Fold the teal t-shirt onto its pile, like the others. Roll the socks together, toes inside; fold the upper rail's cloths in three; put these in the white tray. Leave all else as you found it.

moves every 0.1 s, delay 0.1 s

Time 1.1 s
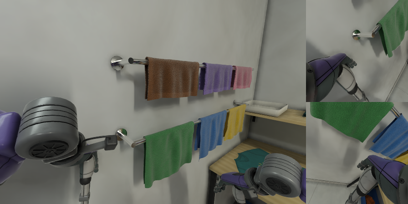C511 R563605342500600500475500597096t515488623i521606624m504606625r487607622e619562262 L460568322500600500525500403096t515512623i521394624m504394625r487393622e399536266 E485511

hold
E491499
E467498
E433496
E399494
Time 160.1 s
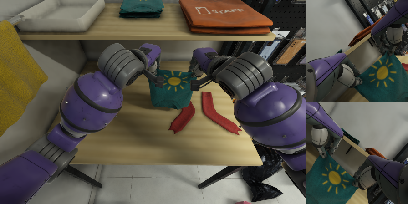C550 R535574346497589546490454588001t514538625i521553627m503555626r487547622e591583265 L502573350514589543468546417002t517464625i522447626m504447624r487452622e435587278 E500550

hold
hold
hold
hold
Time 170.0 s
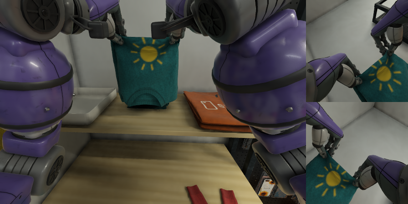C522 R511494345496554584482417553001t514538624i521553627m503555626r487547622e563548297 L478494347513554583477583449002t517463625i522446627m504446624r487452622e438556301 E503522

hold
hold
hold
hold
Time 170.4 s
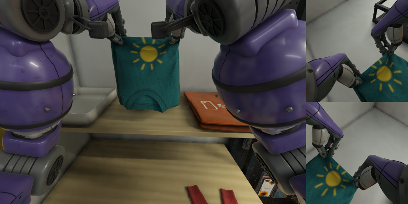C522 R511494345496554584482417553001t514538624i521553627m503555626r487547622e563548297 L478494347513554583477583449002t517463625i522446627m504446624r487452622e438556301 E503522

hold
hold
hold
hold
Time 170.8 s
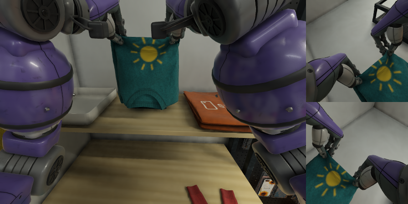C522 R511494345496554584482417553001t514538624i521553627m503555626r487547622e563548297 L478494347513554583477583449002t517463625i522446627m504446624r487452622e438556301 E503522

hold
hold
hold
hold
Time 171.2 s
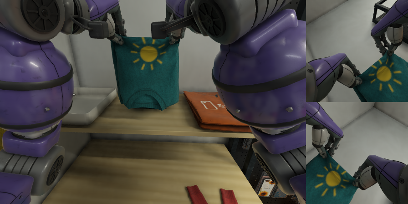C522 R511494345496554584482417553001t514538624i521553627m503555626r487547622e563548297 L478494347513554583477583449002t517463625i522446627m504446624r487452622e438556301 E503522

hold
hold
hold
hold
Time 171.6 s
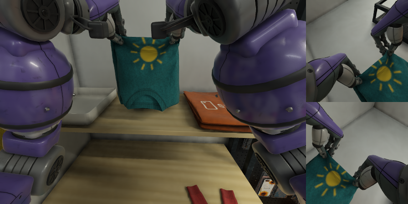C522 R511494345496554584482417553001t514538624i521553627m503555626r487547622e563548297 L478494347513554583477583449002t517463625i522446627m504446624r487452622e438556301 E503522

hold
hold
hold
hold
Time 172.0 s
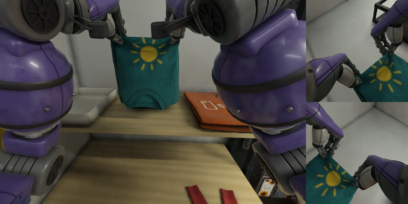C522 R511494345496554584482417553001t514538624i521553627m503555626r487547622e563548297 L478494347513554583477583449002t517463625i522446627m504446624r487452622e438556301 E503522

hold
hold
hold
B501500500
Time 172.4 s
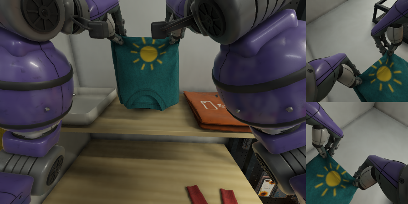C522 R511494345496554584482417553001t514538624i521553627m503555626r487547622e563548297 L478494347513554583477583449002t517463625i522446627m504446624r487452622e438556301 E503522

B511501500
B526502499
B538502499
B541502499
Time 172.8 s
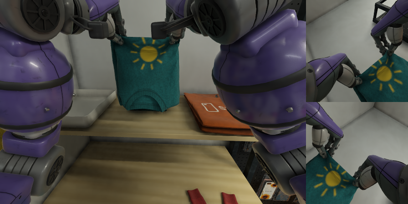C522 R511493345496554584482417552001t514538624i521553627m503555626r487547622e563548296 L478493347513554583477583450002t517463625i522446627m504446624r487452622e438556300 E503522

B532502500
B515501500
hold
hold
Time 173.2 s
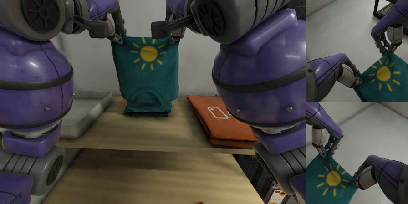C522 R511494345496555584482417553001t514538624i521553627m503555626r487547622e563547295 L478494347513555583477583449002t517463625i522446627m504446624r487452622e438556299 E503522

hold
hold
hold
hold
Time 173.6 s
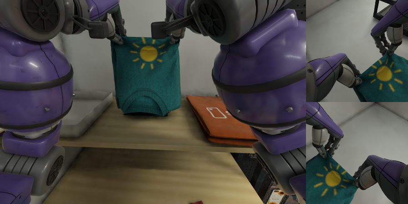C522 R511494345496554584482417553001t514538624i521553627m503555626r487547622e563548296 L478494347513555583477583449002t517463625i522446627m504446624r487452622e438556300 E503522

hold
hold
hold
hold
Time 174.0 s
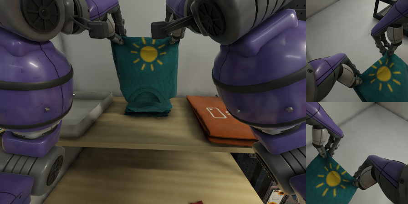C522 R511494345496554584482417553001t514538624i521553627m503555626r487547622e563548297 L478494347513554583477583449002t517463625i522446627m504446624r487452622e438556301 E503522

hold
hold
hold
hold
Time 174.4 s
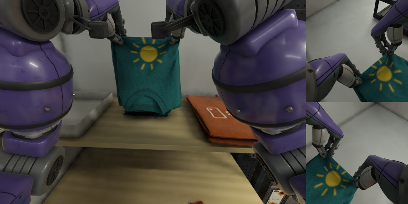C522 R511494345496554584482417553001t514538624i521553627m503555626r487547622e563548297 L478494347513554583477583449002t517463625i522446627m504446624r487452622e438556301 E503522

hold
hold
hold
hold
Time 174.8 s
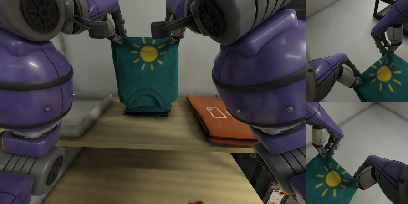C522 R511494345496554584482417553001t514538624i521553627m503555626r487547622e563548297 L478494347513554583477583449002t517463625i522446627m504446624r487452622e438556301 E503522

hold
hold
hold
hold
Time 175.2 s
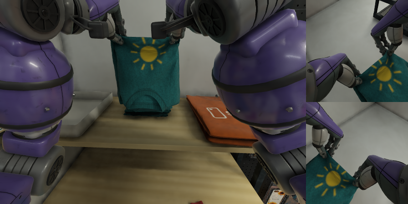C522 R511494345496554584482417553001t514538624i521553627m503555626r487547622e563548297 L478494347513554583477583449002t517463625i522446627m504446624r487452622e438556301 E503522

hold
hold
hold
hold
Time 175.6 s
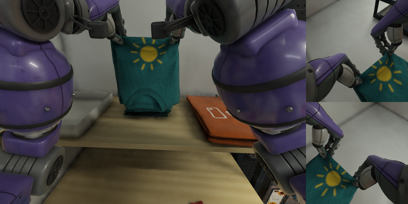C522 R511494345496554584482417553001t514538624i521553627m503555626r487547622e563548297 L478494347513554583477583449002t517463625i522446627m504446624r487452622e438556301 E503522

hold
hold
hold
hold
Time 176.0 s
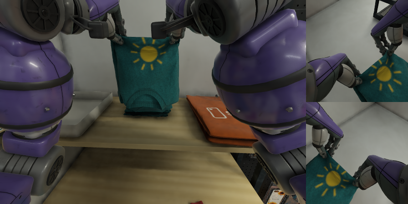C522 R511494345496554584482417553001t514538624i521553627m503555626r487547622e563548297 L478494347513554583477583449002t517463625i522446627m504446624r487452622e438556301 E503522

hold
hold
hold
hold
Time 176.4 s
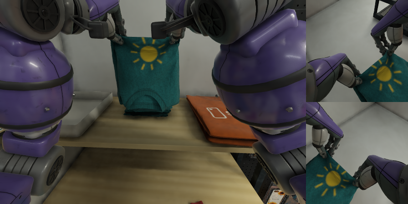C522 R511494345496554584482417553001t514538624i521553627m503555626r487547622e563548297 L478494347513554583477583449002t517463625i522446627m504446624r487452622e438556301 E503522

hold
hold
hold
hold
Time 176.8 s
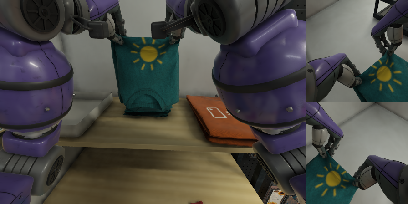C522 R511494345496554584482417553001t514538624i521553627m503555626r487547622e563548297 L478494347513554583477583449002t517463625i522446627m504446624r487452622e438556301 E503522

hold
hold
R500502504499500500500e503499500 L500502504499500500500
R499506509497500500500e506497499 L500506508498500500500
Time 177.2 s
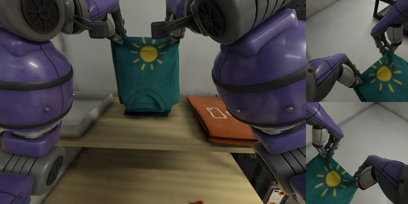C522 R511494346496555584482417553001t514538624i521553627m503555626r487547622e563547297 L478494348513555583477583449002t517463625i522446627m504446624r487452622e438556301 E503522

R500509514496500500500e509496498 L499509514496500500500
R500510517495500501500e506498499 L499511518495500501500
R499513519494500500500 L499513519494500501500
R499513520494500500500 L499514519494500500500
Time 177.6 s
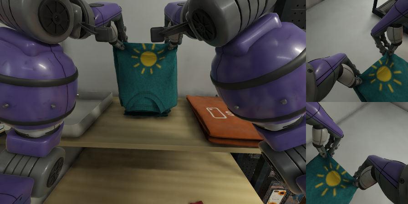C522 R511499352496561579482421559001t514538624i521553627m503555626r487547622e565546296 L478499354512561578476579443002t517463625i522446627m504446624r487452622e438557300 E503522

R500511517496499500500 L500511517496500500500
R501512515 L500512515
R501512515498500501500 L501512514498500500500
R501512515 L501512514498500500500
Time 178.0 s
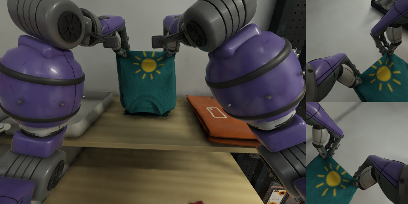C522 R511504359495565576482424563001t514538624i521553627m503555626r487547622e565549296 L478504361512564575476576439002t517463625i522446627m504446624r487452622e438559300 E503522

R500512514498500500500 L500512515498500500500
R501513515497500500500 L500513516497500500500
R501513516496500500500 L501513517496500500500
R501513517496500500500 L501513517496500500500
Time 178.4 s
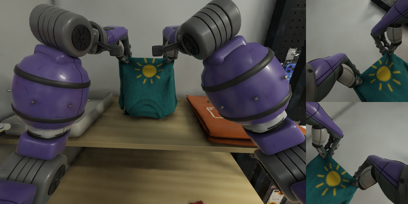C522 R511508365495567574482427566001t514538624i521553627m503555626r487547622e565551296 L478508366513567573476573436002t517463625i522446627m504446624r487452622e439561300 E503522

R501513516496500500500 L501513516497500501500
R501513516496500500500 L501513516497500501500
R501513516496500500500 L501513516496500500500
R501513516497500500500 L501512516496500500500
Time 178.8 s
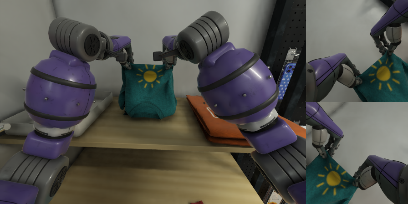C522 R512515372495572569482431570001t514538624i521553627m503555626r487547622e563552296 L479515374512572569475569432002t517464625i522446627m504446624r487452622e440562299 E503522

R501513517497500501500e504496499 L501513516496500500500
R501513516496500501500e507491499 L501513516496500500500
R502513516496500500500e504493500 L501513516496500500500
R501513515496500500500e498498501 L500513516497500500500
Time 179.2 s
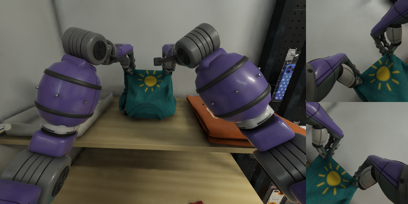C522 R512520378495575565483435574001t514538625i521553626m503555626r487547622e564551296 L479520380512575565475565428002t517464625i522446627m504446624r487452622e441562300 E503522

R500508510 L500508510498500500500
hold
hold
hold
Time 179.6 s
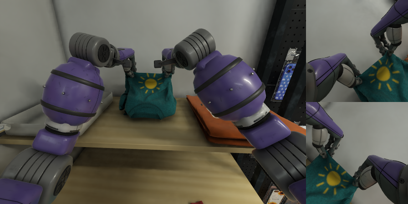C522 R512523382495577563483437575001t514538625i521553626m503555626r487547622e564550296 L479523383512577563475563427002t517464625i522446627m504446624r487452622e442561300 E503522

hold
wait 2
R500500504499500500500 L500500504499500500500
R501500509498500500500 L500500509498500500500e496490502
R501500515497500500500 L501500515497500500500e494483503
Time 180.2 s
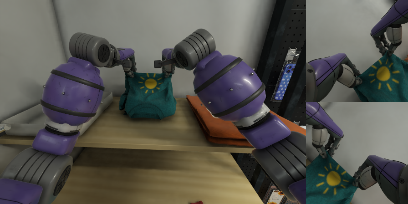C522 R512523382495577563483437576001t514538625i521553626m503555626r487547622e563550297 L479523384512577562475563426002t517464625i522446627m504446624r487452622e442561300 E503522

R501501519496500500500 L500501519496500501500e499482504
R501502520495500501500 L501501520495500501500e505481505
R501503520495500500500 L502503520495500500500e504481504
R501504519495500500500 L502504519496500500500e501480503
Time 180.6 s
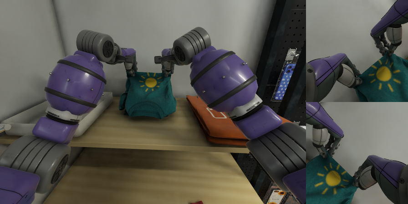C522 R513524389494581558483442579001t514538625i521553626m503555626r487547622e560545298 L479524391511581557475558423002t517464625i522446627m504446624r487452622e441553302 E503522

R501507518496500500500 L500507518496500500500e503483503
R501511517496500500500 L499510517495500500500
R501512516496500500500 L501512516496500500500
R501513514496500501500 L501514514496500500500
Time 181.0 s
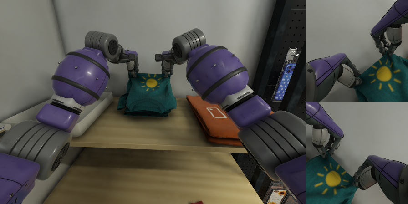C522 R513527397494585553483447583001t514538625i521553626m503555626r487547622e554540298 L480527398511585552475553419002t517464625i522447627m504446624r487452622e443546303 E503522

R501515513496500500500 L501516513496500500500
R501516511496500500500 L500516511497500500500
R500517510497500500500 L500516510497500500500
R500517509498500500500 L501518509497500501500
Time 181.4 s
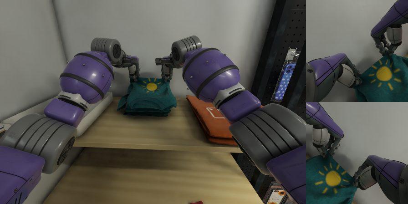C522 R513534402494588547483453587001t514538625i521553626m503555626r487547622e549536299 L480534404511588546475548416002t517464625i522447627m504447624r487452622e447543303 E503522

R501518509498501500500 L501518509
R501519507 L500519507498499500500
R500519506499500500500 L500518506
R500516505498500500500 L500515505499500500500
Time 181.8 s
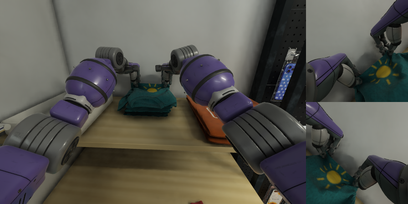C522 R513540405494589545484455588001t514538625i521553626m503555626r487547622e546537299 L480541407511589544475545414002t517464625i522447627m504447624r487452622e448544303 E503522

R500511504 L500512504
R500506502 L500507502499500500500
hold
hold
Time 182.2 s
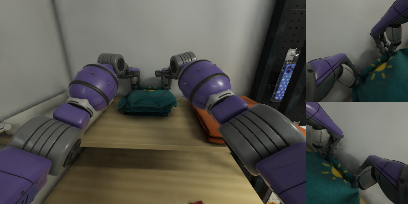C522 R513545407494590543484456588001t514538625i521553626m503555626r487547622e545537299 L480545409511590543475544414002t517464625i522447627m504447624r487452622e449545304 E503522

hold
hold
R501497498500500500500 L500496498500500500500
R500489496501500500500 L499488496501500500500
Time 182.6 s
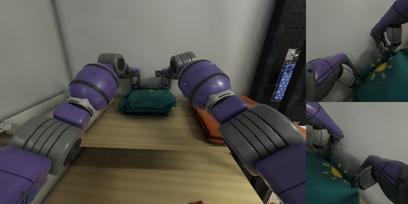C522 R513544407494590543484456588001t514538625i521553626m503555626r487547622e545537299 L480544408511590543475544414002t517464625i522447627m504447624r487452622e449544304 E503522

R500480492503500500500 L499479492503500500500
R500471489504500500500 L499471489504500500500
R500469487503500500500 L499468487503500500500
R499467487503500500500 L499467487503500500500
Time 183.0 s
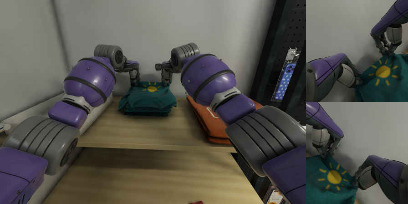C522 R513536403494588547484453587001t514538625i521553626m503555626r487547622e548538299 L480536405511588546475547416002t517464625i522447627m504447624r487452622e447544303 E503522

R499468487504500499500 L499469486504500500500
R499469486504500499500 L499470485504500500500
R500469483505500500500e512496499 L499469483505500500500
R500469480507500500500e515498499 L499468480507500500500
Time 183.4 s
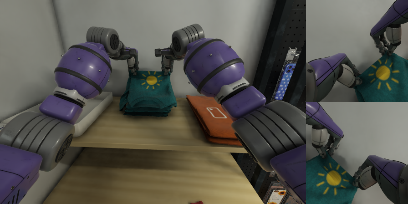C522 R513522398494585552483448584001t514538625i521553626m503555626r487547622e551535298 L480522399511585551475552418002t517464625i522447627m504447624r487452622e445542303 E503522

R499470478508500500500 L499470478508500499500
R498470477508500500500 L499470477508500499500
R499471476508500499500 L498471477508500500500
R499471475508500499500 L499470476508500500500
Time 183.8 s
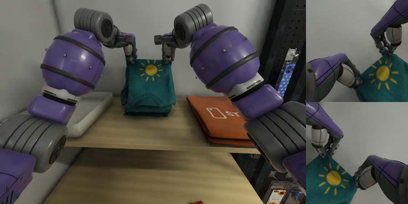C522 R513509389495579561484439577001t514538624i521553626m503555626r487547622e557536298 L479509390511579561476561425002t517464625i522446627m504446624r487452622e442543303 E503522

R499473473508500500500 L499473473508500500500e489499499
R499477472508500500500 L499477471508501499500
R498482470507499499500 L498482469507501499500
R498486468507500499500 L498486468507500500500
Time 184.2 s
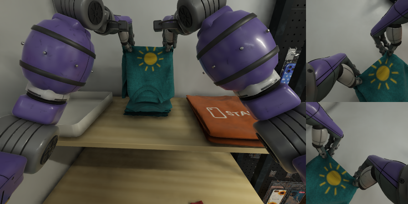C522 R512498377495571570483430569001t514538624i521553626m503555626r487547622e561536297 L479498379512571570476570433002t517463625i522446627m504446624r487452622e437543302 E503522

R498492466506500500500 L498493467506500500500
R499496466505500500500e513506497 L498497467505500500500
R499499467505500500500 L498499467505500500500
R498500467505500499500 L498500466506500500500
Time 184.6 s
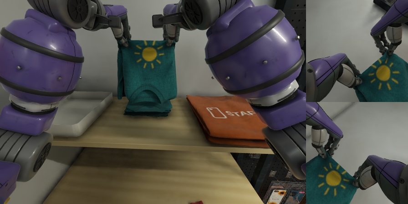C522 R511495362495563577483423562001t514538624i521553626m503555626r487547622e567539296 L478495364512563576476577440002t517463625i522446627m504446624r487452622e433548301 E503522

R498503467506500499500 L498503467506500499500
R498506469506500500500 L498505469505500499500
R499510476503500500500 L499510476
R499513483499500500500 L499513483
